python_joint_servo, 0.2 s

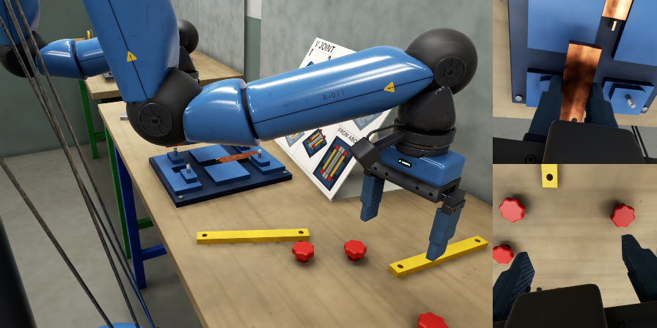R joints 42 7 101 0 -108 -42, 374 -483 981, 0 0 -100, 0 -100 0, 94. L joints -27 -9 110 7 -102 18, 335 59 936, -6 -10 -99, -17 -98 11, 27. Torso joints 832. Base. Camera -58 -713 1303, 53 72 -45, 81 -59 1
right.servo_j([0.738, 0.129, 1.759, 0.000, -1.888, -0.736])
right.gripper.move(0.094)
left.servo_j([-0.466, -0.152, 1.921, 0.116, -1.779, 0.318])
left.gripper.move(0.027)
torso.move(0.832)
base.move(0.000, 0.000, 0.000)

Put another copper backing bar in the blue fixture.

right.servo_j([0.738, 0.128, 1.762, 0.001, -1.889, -0.736])
left.servo_j([-0.538, -0.123, 1.845, 0.144, -1.718, 0.388])
left.gripper.move(0.000)
